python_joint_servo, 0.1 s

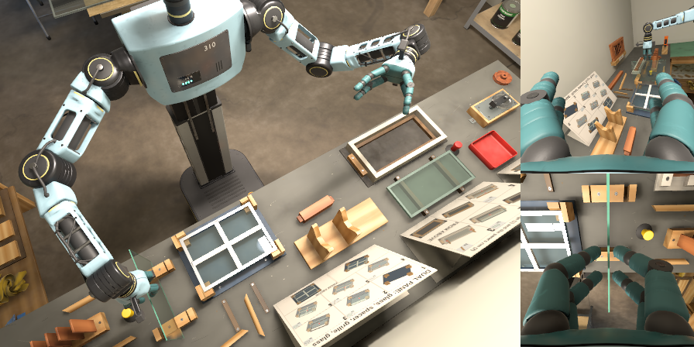R joints 72 59 -75 71 83 -86 102, 535 -417 239, 0 2 -100, 0 -100 -2, 14, tips 19 -15 131, 19 15 131, -19 14 131, -19 -15 131. L joints 19 35 36 95 -70 98 -153, 467 361 495, 47 -88 -7, -87 -44 -23, 112, tips 19 66 131, 19 -66 131, -19 -66 131, -19 66 131. Torso joints 902. Base. Camera 787 -190 1210, -37 21 -90, 50 86 0
right.servo_j([1.248, 1.025, -1.306, 1.245, 1.441, -1.496, 1.776])
right.gripper.move(0.014)
right.move_thumb(0.019, -0.015, 0.131)
right.move_index(0.019, 0.015, 0.131)
right.move_middle(-0.019, 0.014, 0.131)
right.move_ring(-0.019, -0.015, 0.131)
left.servo_j([0.332, 0.609, 0.632, 1.659, -1.221, 1.706, -2.673])
left.gripper.move(0.112)
left.move_thumb(0.019, 0.066, 0.131)
left.move_index(0.019, -0.066, 0.131)
left.move_middle(-0.019, -0.066, 0.131)
left.move_ring(-0.019, 0.066, 0.131)
torso.move(0.902)
base.move(0.000, 0.000, 0.000)

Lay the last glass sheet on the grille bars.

right.servo_j([1.236, 1.007, -1.354, 1.206, 1.453, -1.436, 1.751])
right.move_middle(-0.019, 0.015, 0.131)
left.servo_j([0.331, 0.609, 0.632, 1.659, -1.221, 1.706, -2.674])
